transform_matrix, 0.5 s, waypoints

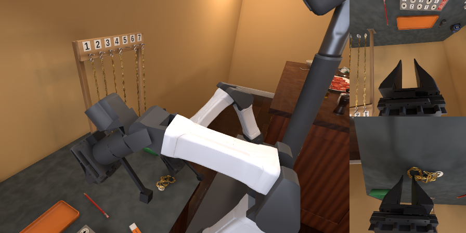R 344 -10 809, 46 -9 -88, 17 98 -1, 23. L 370 360 1111, 76 14 -64, -15 99 4, 32. Camera 30 572 1497, 42 -76 -50, -86 -50 4
right matrix: -0.868 0.174 0.465 0.344 0.151 0.985 -0.087 -0.010 -0.473 -0.005 -0.881 0.809; gripper: 0.023
left matrix: -0.634 -0.145 0.760 0.370 -0.060 0.989 0.139 0.360 -0.771 0.042 -0.635 1.111; gripper: 0.032

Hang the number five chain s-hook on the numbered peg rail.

right matrix: -0.855 0.194 0.481 0.345 0.165 0.981 -0.102 -0.010 -0.491 -0.008 -0.871 0.794
left matrix: -0.632 -0.145 0.761 0.370 -0.060 0.989 0.139 0.360 -0.773 0.042 -0.633 1.111
